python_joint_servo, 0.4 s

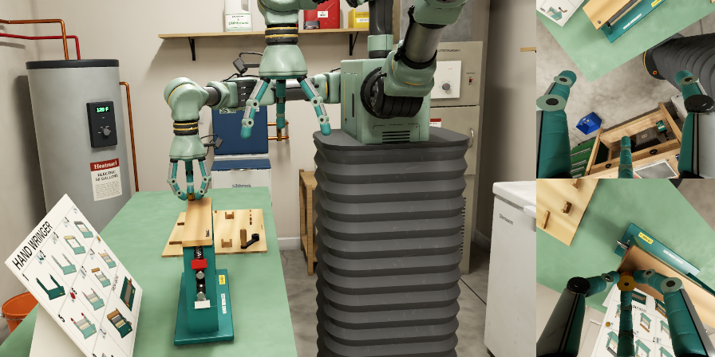R joints 89 -11 -87 56 -130 113 114, 533 131 235, 0 -1 -100, -10 100 -1, 22, tips 0 -18 147, 17 10 147, -16 10 146. L joints 5 125 7 119 -85 100 -94, 317 413 426, 0 0 -100, 0 -100 0, 142, tips 0 82 147, 71 -41 147, -71 -41 147. Torso joints 503. Base. Camera 390 1332 539, -4 -97 -22, -100 5 -3
right.servo_j([1.556, -0.200, -1.512, 0.973, -2.270, 1.974, 1.997])
right.gripper.move(0.022)
right.move_thumb(0.000, -0.018, 0.147)
right.move_index(0.017, 0.010, 0.147)
right.move_middle(-0.016, 0.010, 0.146)
left.servo_j([0.079, 2.182, 0.114, 2.071, -1.477, 1.738, -1.633])
left.gripper.move(0.142)
left.move_thumb(0.000, 0.082, 0.147)
left.move_index(0.071, -0.041, 0.147)
left.move_middle(-0.071, -0.041, 0.147)
torso.move(0.503)
base.move(0.000, 0.000, 0.000)

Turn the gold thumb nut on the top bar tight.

right.servo_j([1.497, -0.206, -1.391, 0.972, -2.451, 2.090, 2.825])
right.gripper.move(0.025)
right.move_thumb(0.000, -0.021, 0.147)
right.move_index(0.020, 0.011, 0.147)
right.move_middle(-0.018, 0.011, 0.146)
left.servo_j([0.081, 2.183, 0.113, 2.067, -1.476, 1.741, -1.637])
torso.move(0.502)
